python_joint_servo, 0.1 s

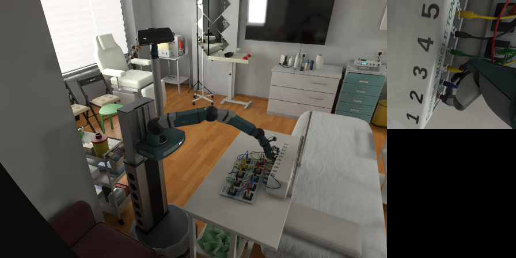R joints -39 73 51 24 151, 683 511 901, 49 78 -40, 3 -47 -88, 8, tips 17 31 106, 18 64 108, 6 43 74. Torso joints 697. Base. Camera 1025 -964 1915, -50 71 -49, 82 57 -3
arm.servo_j([-0.683, 1.270, 0.888, 0.423, 2.636])
arm.gripper.move(0.008)
arm.move_thumb(0.017, 0.031, 0.106)
arm.move_index(0.018, 0.064, 0.108)
arm.move_middle(0.006, 0.043, 0.074)
torso.move(0.697)
base.move(0.000, 0.000, 0.000)

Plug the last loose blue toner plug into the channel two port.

arm.servo_j([-0.688, 1.285, 0.872, 0.419, 2.637])
arm.gripper.move(0.001)
arm.move_thumb(0.017, 0.036, 0.106)
arm.move_index(0.018, 0.060, 0.108)
arm.move_middle(0.006, 0.044, 0.074)
